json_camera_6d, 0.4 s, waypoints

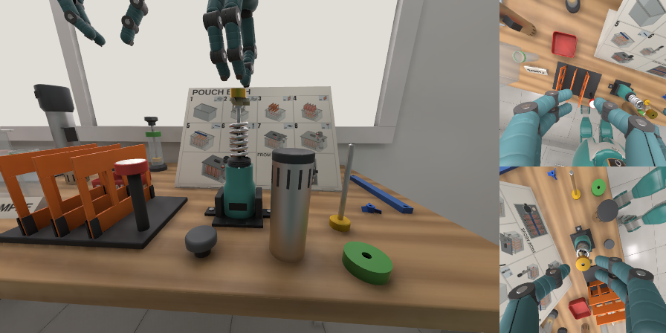R -16 -142 249, 0 97 26, -32 25 -92, 36, tips 0 -27 145, 12 26 147, -12 26 147. L -230 -220 273, 0 97 26, 98 -5 17, 31, tips 0 25 145, 12 -23 146, -12 -23 146. Base. Camera 166, 0 -97 -26
{"right": {"position": [-0.016, -0.142, 0.249], "rotation": [0.948, 0.078, -0.308, -0.317, 0.246, -0.916], "gripper": 0.036, "thumb": [0.000, -0.027, 0.145], "index": [0.012, 0.026, 0.147], "middle": [-0.012, 0.026, 0.147]}, "left": {"position": [-0.230, -0.220, 0.273], "rotation": [-0.173, -0.254, 0.952, 0.985, -0.049, 0.166], "gripper": 0.031, "thumb": [0.000, 0.025, 0.145], "index": [0.012, -0.023, 0.146], "middle": [-0.012, -0.023, 0.146]}, "base": [0.000, 0.000, 0.000]}

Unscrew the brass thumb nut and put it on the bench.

{"right": {"position": [-0.015, -0.128, 0.253], "rotation": [0.472, 0.224, -0.852, -0.881, 0.124, -0.456], "gripper": 0.017, "thumb": [0.000, -0.013, 0.142], "index": [0.012, 0.014, 0.144], "middle": [-0.012, 0.014, 0.144]}, "left": {"position": [-0.230, -0.220, 0.274], "rotation": [-0.173, -0.253, 0.952, 0.985, -0.049, 0.166], "gripper": 0.031, "thumb": [0.000, 0.025, 0.145], "index": [0.012, -0.024, 0.146], "middle": [-0.012, -0.024, 0.146]}, "base": [0.000, 0.000, 0.000]}
